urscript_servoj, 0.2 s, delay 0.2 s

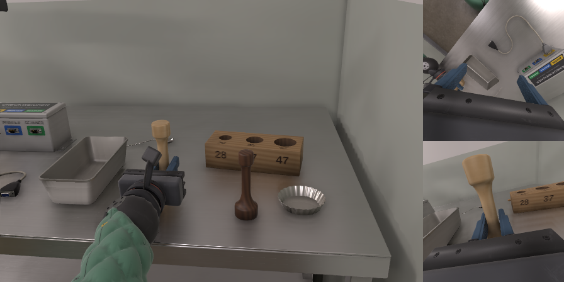R joints 56 29 -81 96 -59 -13 -61, 846 137 56, 59 81 3, 81 -59 0, 23. L joints 100 66 -86 130 -79 97 -115, 573 289 280, 0 0 -100, 0 100 0, 110. Torso joints 679. Camera 621 -559 396, 39 84 -38, 90 -44 -4
servoj([0.9856, 0.5064, -1.4052, 1.6751, -1.0382, -0.2320, -1.0577]) # right
rq_move(202) # right
servoj([1.7430, 1.1471, -1.5024, 2.2714, -1.3772, 1.6948, -2.0034]) # left
rq_move(0) # left
set_torso([0.679])

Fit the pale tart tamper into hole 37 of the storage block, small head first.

servoj([1.0583, 0.5217, -1.4623, 1.7066, -0.9583, -0.2702, -1.0762]) # right
rq_move(255) # right
servoj([1.7424, 1.1477, -1.5027, 2.2722, -1.3780, 1.6942, -2.0034]) # left
